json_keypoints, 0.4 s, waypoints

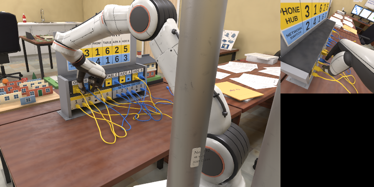R 709 268 147, 27 13 -95, 42 -91 -1, 13, tips 21 41 176, 22 88 177, 9 63 93, -14 60 82, -31 58 75. Base. Camera -305 305 508, 90 -26 -36, -27 -96 2
{"arm": {"points": [675.7, 252.0, 261.5, 701.7, 282.7, 147.2, 715.4, 252.7, 147.0], "thumb": [20.6, 41.4, 176.5], "index": [22.2, 88.4, 177.1], "middle": [9.5, 63.0, 92.6], "ring": [-14.1, 60.5, 82.0], "little": [-31.5, 58.0, 74.6]}, "base": [0.0, 0.0, 0.000]}

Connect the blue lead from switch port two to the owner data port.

{"arm": {"points": [674.0, 251.8, 260.5, 701.0, 280.9, 146.2, 713.4, 253.8, 146.1], "thumb": [21.1, 44.1, 176.7], "index": [21.7, 88.3, 177.9], "middle": [8.3, 61.7, 104.5], "ring": [-14.0, 58.0, 92.3], "little": [-29.9, 55.4, 84.6]}}
